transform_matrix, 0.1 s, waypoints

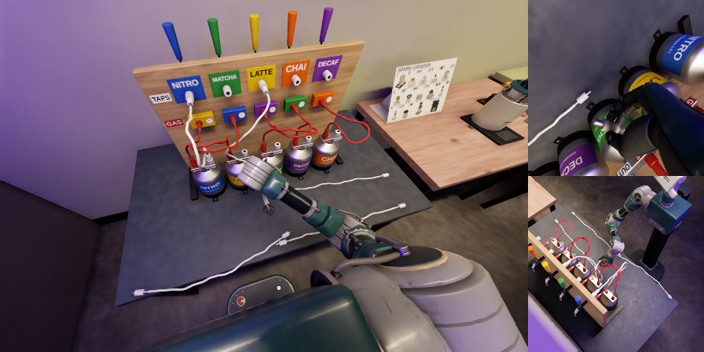R 459 -142 159, 37 -72 -59, 26 69 -68, 11, tips 14 35 123, 24 60 125, 6 62 125, -10 43 56, -22 42 51. Base. Head -16 56. Camera 121 -23 721, 54 -15 -83, -28 -96 0
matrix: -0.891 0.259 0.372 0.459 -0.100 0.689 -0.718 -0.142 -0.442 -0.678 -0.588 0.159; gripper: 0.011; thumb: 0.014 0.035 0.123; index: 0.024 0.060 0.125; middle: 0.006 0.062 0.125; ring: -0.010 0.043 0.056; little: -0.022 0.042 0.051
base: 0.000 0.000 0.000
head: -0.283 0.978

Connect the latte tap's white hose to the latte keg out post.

matrix: -0.857 0.356 0.373 0.470 -0.064 0.644 -0.762 -0.115 -0.512 -0.677 -0.529 0.156; gripper: 0.000; thumb: 0.020 0.065 0.110; index: 0.021 0.045 0.119; middle: 0.005 0.046 0.117; little: -0.021 0.040 0.051
